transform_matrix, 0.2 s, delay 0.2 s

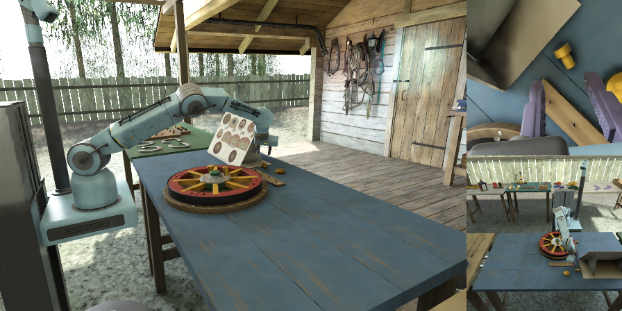R 762 10 96, 21 45 -87, 80 -58 -11, 38. Base. Camera 99 -1087 413, 42 87 -25, 90 -44 -3
matrix: 0.555 0.805 0.210 0.762 0.676 -0.584 0.450 0.010 0.485 -0.108 -0.868 0.096; gripper: 0.038
base: 0.000 0.000 0.000

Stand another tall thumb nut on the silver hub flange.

matrix: 0.445 0.883 0.152 0.776 0.729 -0.455 0.511 0.019 0.521 -0.116 -0.846 0.078
